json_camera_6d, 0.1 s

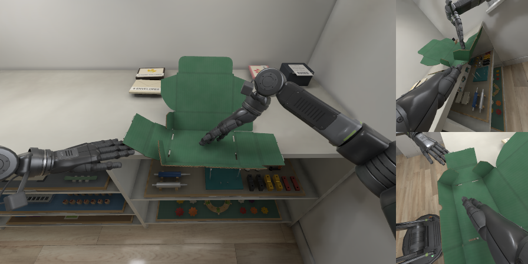R 92 64 513, -2 100 7, -77 -6 63, 30, tips 55 104 75, 27 144 97, 5 153 102, -18 145 97, -39 121 88. L -270 122 507, 20 58 79, -79 57 -23, 29, tips 56 -104 74, 27 -145 95, 5 -151 105, -18 -145 98, -40 -123 85. Base. Head 0 36. Camera 1275, 0 -71 -70
{"right": {"position": [0.092, 0.064, 0.513], "rotation": [-0.632, 0.040, -0.774, -0.774, -0.058, 0.630], "gripper": 0.030, "thumb": [0.055, 0.104, 0.075], "index": [0.027, 0.144, 0.097], "middle": [0.005, 0.153, 0.102], "ring": [-0.018, 0.145, 0.097], "little": [-0.039, 0.121, 0.088]}, "left": {"position": [-0.270, 0.122, 0.507], "rotation": [0.586, 0.576, -0.570, -0.787, 0.573, -0.229], "gripper": 0.029, "thumb": [0.056, -0.104, 0.074], "index": [0.027, -0.145, 0.095], "middle": [0.005, -0.151, 0.105], "ring": [-0.018, -0.145, 0.098], "little": [-0.040, -0.123, 0.085]}, "base": [0.000, 0.000, 0.000], "head": [-0.001, 0.630]}

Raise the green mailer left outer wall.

{"right": {"position": [0.096, 0.077, 0.521], "rotation": [-0.672, 0.000, -0.741, -0.741, 0.032, 0.671], "gripper": 0.030, "thumb": [0.056, 0.104, 0.074], "index": [0.027, 0.143, 0.097], "middle": [0.005, 0.153, 0.102], "ring": [-0.039, 0.127, 0.109], "little": [-0.040, 0.123, 0.085]}, "left": {"position": [-0.254, 0.089, 0.492], "rotation": [0.475, 0.624, -0.621, -0.865, 0.460, -0.200], "gripper": 0.030, "thumb": [0.056, -0.104, 0.074], "index": [0.027, -0.145, 0.095], "middle": [0.004, -0.153, 0.103], "ring": [-0.018, -0.145, 0.097], "little": [-0.041, -0.125, 0.084]}, "base": [0.000, 0.000, 0.000], "head": [0.001, 0.629]}
